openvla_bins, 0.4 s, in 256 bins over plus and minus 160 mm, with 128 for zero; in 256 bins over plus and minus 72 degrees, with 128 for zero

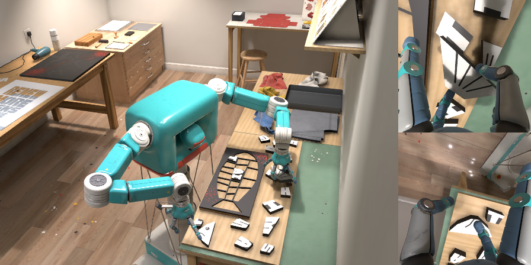R -62 371 1514, 3 84 54, 74 -39 55, 50, tips 0 -32 124, 96 0 109, 0 32 124, -96 0 108. L 370 191 1766, 4 84 54, 74 -39 55, 53, tips 0 32 123, 86 0 116, 0 -34 123, -87 0 116. Base. Camera 1212, -4 -84 -54

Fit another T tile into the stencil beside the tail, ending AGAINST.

128 128 128 128 128 128 101 128 128 128 128 128 128 128 128 128 128 128 128 128 127 128 128 128 128 77 128 128 128 128 128 128 128 128 128 128 128 128 129 127 129
